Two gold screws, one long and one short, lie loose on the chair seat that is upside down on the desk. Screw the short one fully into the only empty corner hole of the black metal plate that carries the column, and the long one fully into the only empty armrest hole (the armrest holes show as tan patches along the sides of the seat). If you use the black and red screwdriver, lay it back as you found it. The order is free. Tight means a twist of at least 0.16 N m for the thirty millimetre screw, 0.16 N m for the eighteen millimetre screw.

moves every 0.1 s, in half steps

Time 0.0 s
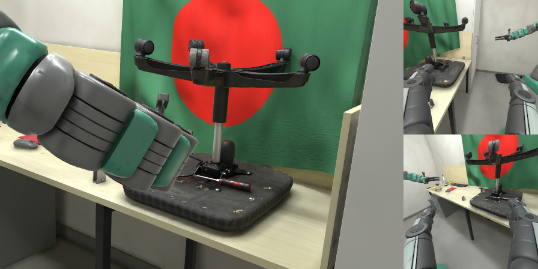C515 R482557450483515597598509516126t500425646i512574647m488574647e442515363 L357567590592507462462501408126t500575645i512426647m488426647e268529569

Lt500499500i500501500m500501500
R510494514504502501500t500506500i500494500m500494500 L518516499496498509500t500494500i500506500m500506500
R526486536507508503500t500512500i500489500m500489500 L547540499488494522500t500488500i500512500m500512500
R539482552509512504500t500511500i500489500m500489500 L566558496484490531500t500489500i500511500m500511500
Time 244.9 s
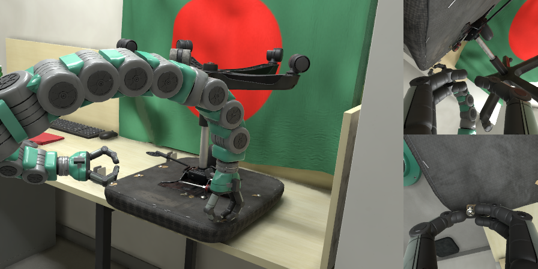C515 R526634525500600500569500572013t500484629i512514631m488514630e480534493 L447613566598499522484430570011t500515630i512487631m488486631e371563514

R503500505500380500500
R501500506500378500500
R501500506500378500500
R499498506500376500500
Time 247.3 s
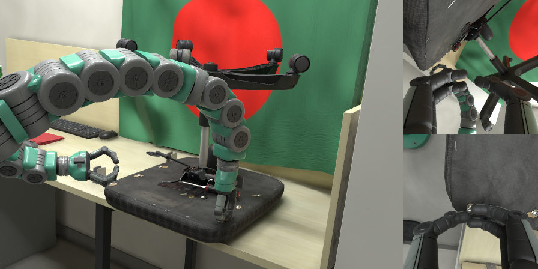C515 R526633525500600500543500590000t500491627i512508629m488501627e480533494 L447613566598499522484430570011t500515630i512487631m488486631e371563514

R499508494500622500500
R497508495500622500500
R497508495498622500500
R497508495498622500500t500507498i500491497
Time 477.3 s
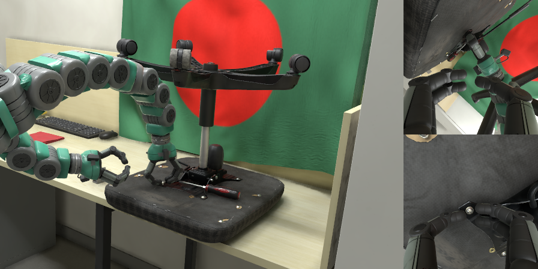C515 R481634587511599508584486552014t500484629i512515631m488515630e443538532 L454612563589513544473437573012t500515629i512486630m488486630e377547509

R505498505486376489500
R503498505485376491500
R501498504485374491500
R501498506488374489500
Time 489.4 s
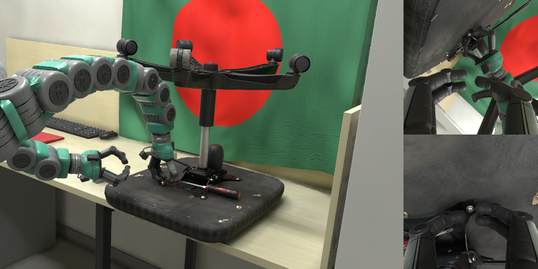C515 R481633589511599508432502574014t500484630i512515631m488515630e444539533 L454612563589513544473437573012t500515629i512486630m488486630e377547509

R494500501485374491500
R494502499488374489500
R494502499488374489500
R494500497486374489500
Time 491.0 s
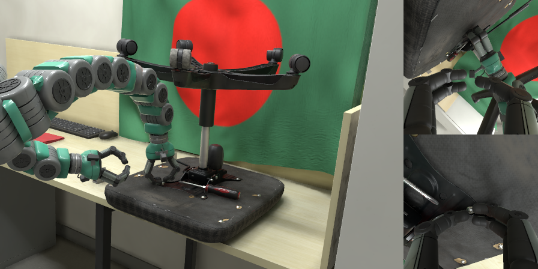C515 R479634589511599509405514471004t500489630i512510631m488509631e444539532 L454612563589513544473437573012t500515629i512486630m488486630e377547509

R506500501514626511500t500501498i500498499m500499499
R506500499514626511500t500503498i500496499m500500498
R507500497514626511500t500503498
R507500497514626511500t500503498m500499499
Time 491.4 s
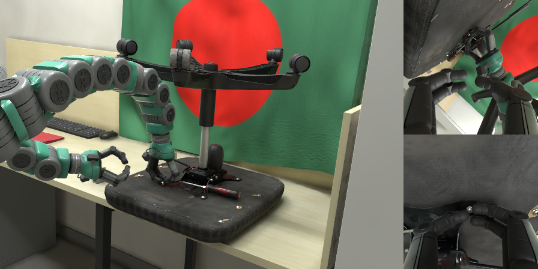C515 R480634590511599508417505556002t500489630i512510630m488506630e444539533 L454612563589513544473437573012t500515629i512486630m488486630e377547509

R505500495514626511500
R503500494515626509500
R501500494514626511500
R499500494514626511500
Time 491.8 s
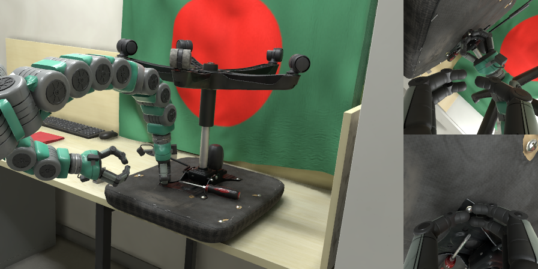C515 R481634588511599508503491600001t500490629i512510631m488505629e444539533 L454612563589513544473437573012t500515629i512486630m488486630e377547509

R497500493514626511500
R497500495515626509500
R496500497515624509500
R494502499515622509500
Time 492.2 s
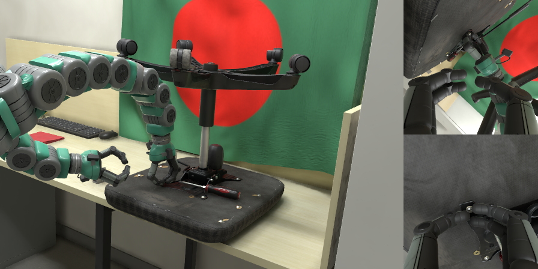C515 R481634587511599508579486560001t500490629i512510631m488505629e443538532 L454612563589513544473437573012t500515629i512486630m488486630e377547509

R494502499515620509500
R494500501514620511500
R495500503514620511500
R495500505513620509500
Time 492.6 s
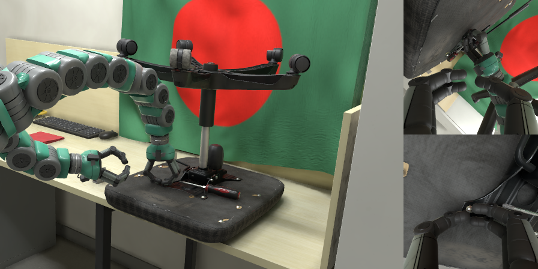C515 R479634586511599508597491479001t500490629i512510631m488505629e442537532 L454612563589513544473437573012t500515629i512486630m488486630e377547509

R495500505513620509500
R497500507515620509500
R498500508515620509500
R498500508515622509500i500496498
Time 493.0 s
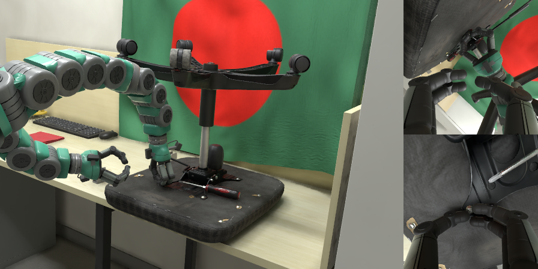C515 R478634587511599508548502413001t500490629i512510631m488505629e441538532 L454612563589513544473437573012t500515629i512486630m488486630e377547509

R501500506511594508500t500501499i500498499
R501500504506546503500t500500499i500500501
R504500501498482498500t500499500i500501501m500501500
R504500499493422493500t500498500i500502501m500502500
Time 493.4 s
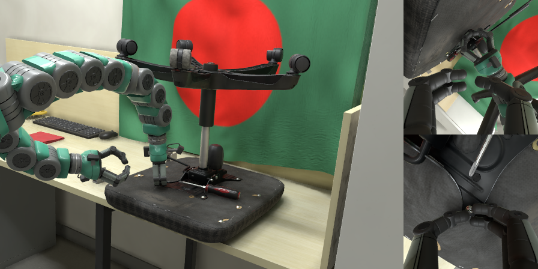C515 R478634587511599508515506401002t500489629i512510631m488505629e440538533 L454612563589513544473437573012t500515629i512486630m488486630e377547509

R507500497487386491500t500497500i500503500m500503500
R507500495486378489500t500496500i500504500m500504500
R505500497486378489500t500495500i500504500m500507501
R507498497487380491500t500497500
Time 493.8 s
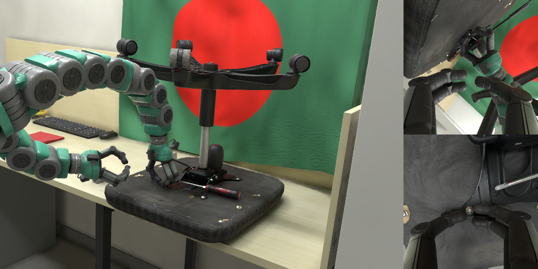C515 R479634587512599508582495443010t500485629i512514631m488510629e441537532 L454612563589513544473437573012t500515629i512486630m488486630e377547509

R506500499487380491500t500499500m500505501
R506500499487380491500
R506500501486382489500
R506500503486380489500
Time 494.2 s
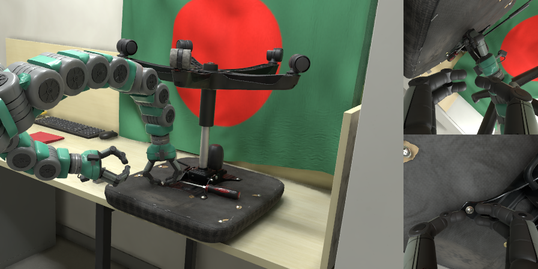C515 R480634587511599508596487525014t500484629i512515631m488515630e443537532 L454612563589513544473437573012t500515629i512486630m488486630e377547509

R505500505486380489500
R503498507488378489500
R503498507486376489500
R503498505485374491500
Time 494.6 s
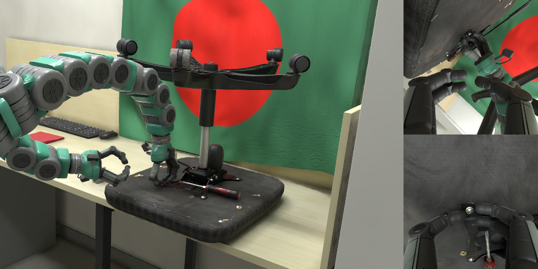C515 R481634588512599509552487584014t500484629i512515631m488515630e444538532 L454612563589513544473437573012t500515629i512486630m488486630e377547509

R501500506485374491500
R499498506486374489500
R497498506486374489500
R495500505486374489500
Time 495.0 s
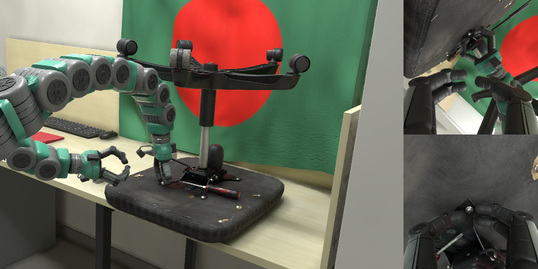C515 R481634589512599508456497590014t500484629i512515631m488515630e444539533 L454612563589513544473437573012t500515629i512486630m488486630e377547509

R495502503486374489500
R493500503486374489500
R494500501486374489500
R494500499485374491500
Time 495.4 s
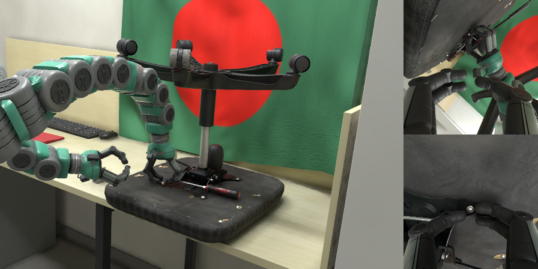C515 R480634590512599509403509522014t500484629i512515631m488515630e444539533 L454612563589513544473437573012t500515629i512486630m488486630e377547509

R494502497486374489500t500505500i500496499m500496500
R494502497486374489500t500506500i500494499m500495500
R494500497487390491500i500495500
R496500499491434494500t500499500i500495500m500495500
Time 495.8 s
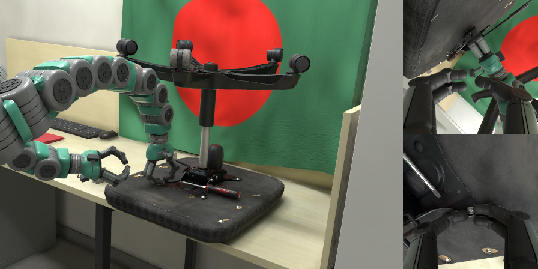C515 R479634589511599509421514441006t500487630i512511630m488511630e444539532 L454612563589513544473437573012t500515629i512486630m488486630e377547509

R500500500498492500500i500501500m500495500
R502500502507556505500i500501500m500495500
R506500503513602509500t500501499i500499499m500500499
R506500503514622511500t500504498i500496499m500500499
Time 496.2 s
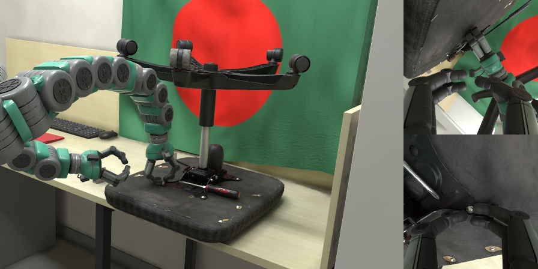C515 R479634589511599509407513464005t500486629i512511631m488506630e444539532 L454612563589513544473437573012t500515629i512486630m488486630e377547509

R506500501514626511500t500504498m500500499
R506500499514626511500
R506500501514626511500
R506500499514626511500
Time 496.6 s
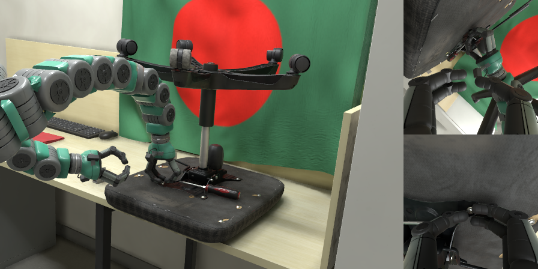C515 R480634589511599509414505550004t500487629i512510630m488506629e444539533 L454612563589513544473437573012t500515629i512486630m488486630e377547509

R506500499515626509500
R505500497515626509500
R505500497514626511500
R505500497514626511500
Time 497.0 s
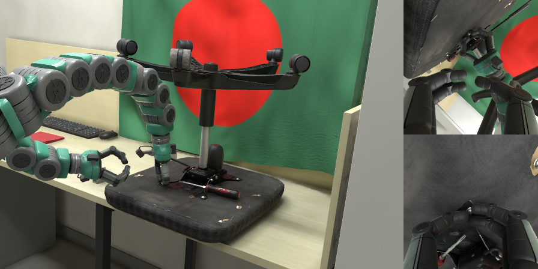C515 R480634588511599509474495596003t500488629i512509630m488506629e444538533 L454612563589513544473437573012t500515629i512486630m488486630e377547509

R503498496514626511500
R501500494514626511500t500502499
R499500496514626511500
R499500496515624509500i500497498
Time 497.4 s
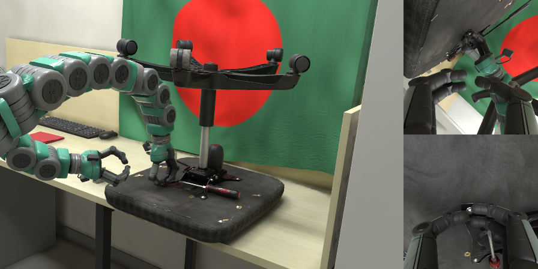C515 R481634587511599508567487573002t500489628i512509631m488506629e444538532 L454612563589513544473437573012t500515629i512486630m488486630e377547509

R497500495513622509500
R494500497512620511500
R494500501514620511500t500503499i500497498m500499500
R494500501515620509500
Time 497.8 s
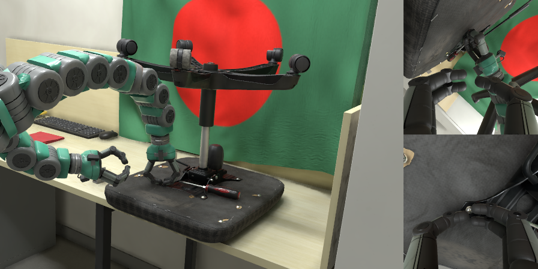C515 R480634586511599508599490496002t500489628i512509631m488506629e443537532 L454612563589513544473437573012t500515629i512486630m488486630e377547509

R493500503513620509500
R495500503514620511500
R495500505514620511500
R497500506515622509500
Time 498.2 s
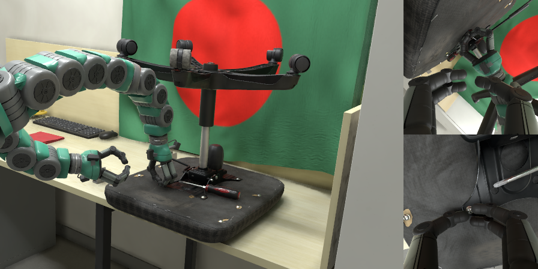C515 R479634587511599509571498429001t500489629i512509631m488505629e441538532 L454612563589513544473437573012t500515629i512486630m488486630e377547509

R498498508513620509500t500502499
R499498506509586506500t500501500i500499500
R502498502506538503500t500499500i500500501
Ri500501500m500501500
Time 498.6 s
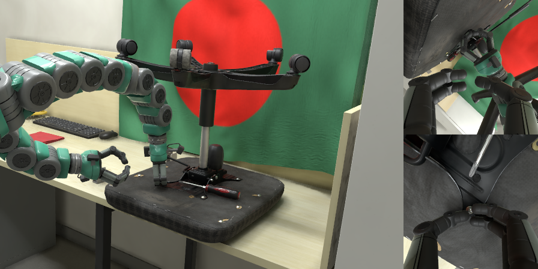C515 R478634588512599508509507401002t500489630i512510631m488505629e440539533 L454612563589513544473437573012t500515629i512486630m488486630e377547509

Rt500498499i500502500m500503500
Rt500497499i500503500m500504500
Rt500495499i500505500m500506500
Rt500495500m500507501
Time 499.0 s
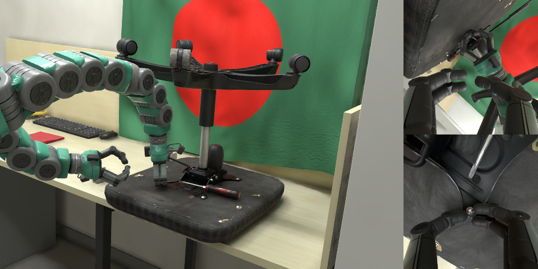C515 R478634588511599509508508401009t500485629i512512631m488509629e440538533 L454612563589513544473437573012t500515629i512486630m488486630e377547509

R500500500498492500500t500498500
R500502498494450497500
R501502496489406492500
R503500494486382489500
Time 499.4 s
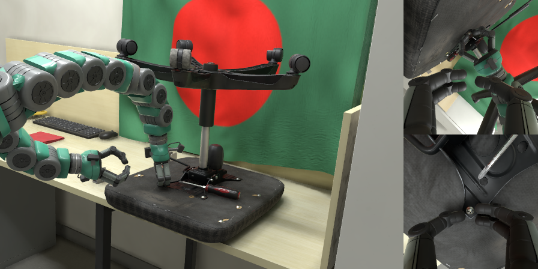C515 R478634587511599509540503408015t500483629i512515631m488514630e441538532 L454612563589513544473437573012t500515629i512486630m488486630e377547509

R505498497486380489500t500501501
R507500497485380491500
R507500497487380491500t500501500
R506500499487380491500
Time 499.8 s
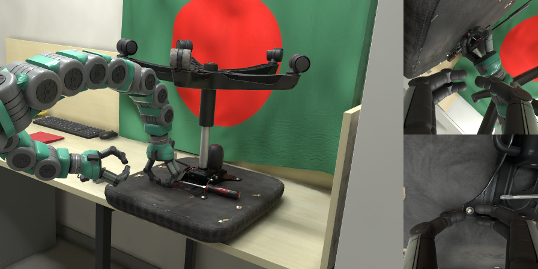C515 R479634587511599508595492470014t500484630i512515631m488514630e442537532 L454612563589513544473437573012t500515629i512486630m488486630e377547509

R506500501488380489500
R506500501486380489500
R506500503486380489500
R503500505485378491500
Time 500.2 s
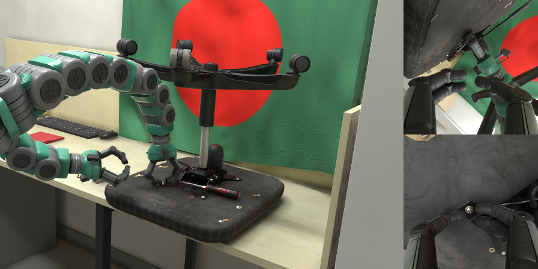C515 R481634587511599508584486552014t500484629i512515631m488514630e443538532 L454612563589513544473437573012t500515629i512486630m488486630e377547509

R503498505486376489500
R503498505486376489500
R501498506486374489500
R498500508485374491500
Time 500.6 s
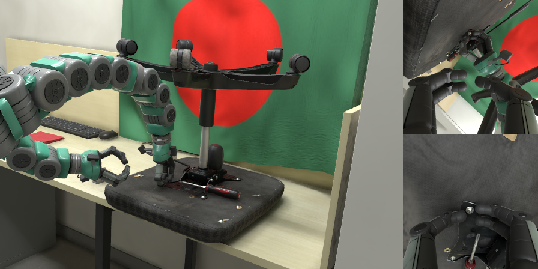C515 R481634588512599508512490599014t500484629i512515631m488514630e444538533 L454612563589513544473437573012t500515629i512486630m488486630e377547509

R499498506485374491500
R497500506486374489500
R497500504486374489500
R493500503486374489500
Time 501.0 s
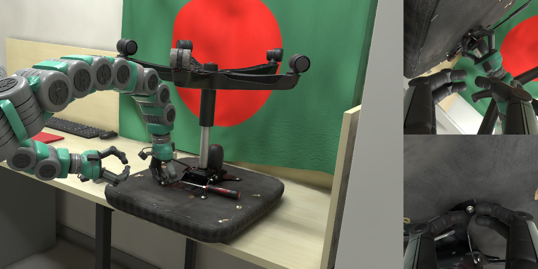C515 R481634589512599508431502572014t500484629i512515631m488514630e444539533 L454612563589513544473437573012t500515629i512486630m488486630e377547509

R494500501486374489500
R494500501485374491500
R494502501485376491500i500499500
R494502497486376489500t500505500i500495500m500495500
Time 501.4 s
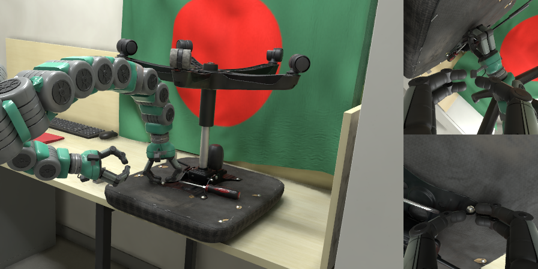C515 R479634590511599508401512491014t500484629i512515631m488514630e444539533 L454612563589513544473437573012t500515629i512486630m488486630e377547509

R493502497486374489500
R497500495489404492500i500495500
Rt500499500i500495500m500495500
R500500500502520502500i500500499m500495500
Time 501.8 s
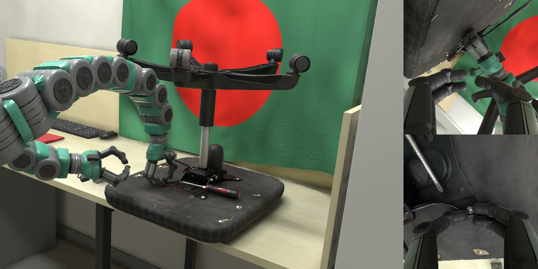C515 R479634589511599509427514434006t500487630i512511631m488510630e444539532 L454612563589513544473437573012t500515629i512486630m488486630e377547509

R504500503509578508500m500495500
R505500505513614509500t500502499i500498499m500500499
R506500503514626511500t500504498i500496499m500500499
R506498501514626511500
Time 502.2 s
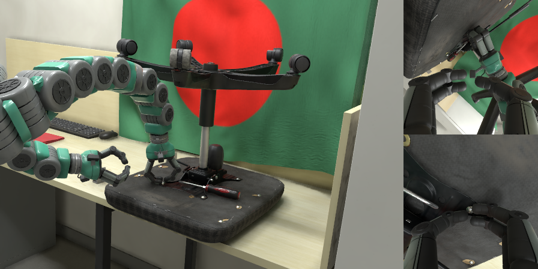C515 R479634590511599508401512495004t500487630i512510630m488506630e444539533 L454612563589513544473437573012t500515629i512486630m488486630e378547509

R508500500514626511500t500504498
R506500499515626509500
R506500499515626509500
R506500499514626511500
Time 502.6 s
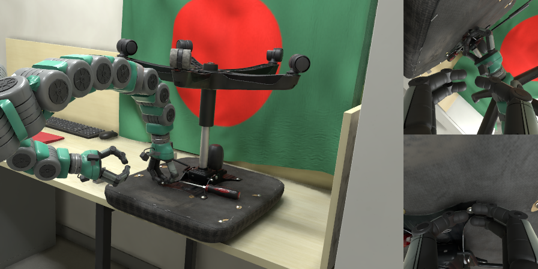C515 R480634589511599508433501575003t500488630i512509630m488506630e444539533 L454612563589513544473437573012t500515629i512486630m488486630e377547509

R507498497514626511500
R505498497515626509500
R505498495515626509500
R503498496515626509500
